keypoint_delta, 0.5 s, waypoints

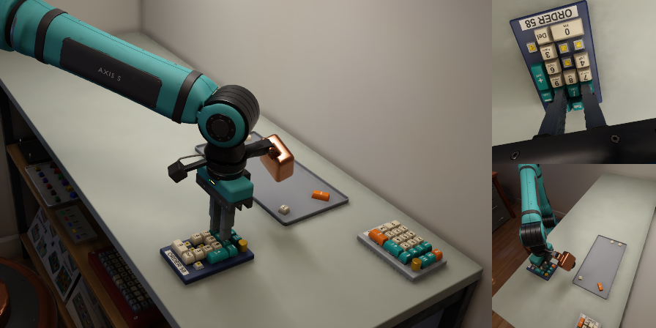R 5 611 803, 0 100 0, -57 0 82, 22. Camera 658, 4 51 86, 100 -8 0

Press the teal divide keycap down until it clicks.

R500496499488500519512500483
